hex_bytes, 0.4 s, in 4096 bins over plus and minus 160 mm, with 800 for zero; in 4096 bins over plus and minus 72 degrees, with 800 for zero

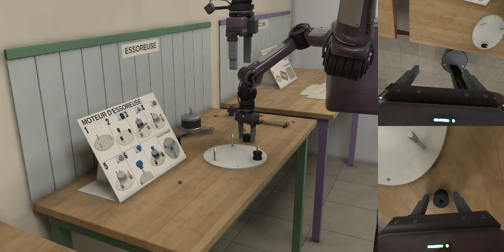R 242 602 1675, 0 100 0, -60 0 80, 62. L 137 167 1085, 0 100 0, 43 0 90, 110. Base. Camera 619, -1 31 95, 100 3 0

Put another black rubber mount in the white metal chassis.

8027FE7FF7FD806800B71800800800800800800000800800800
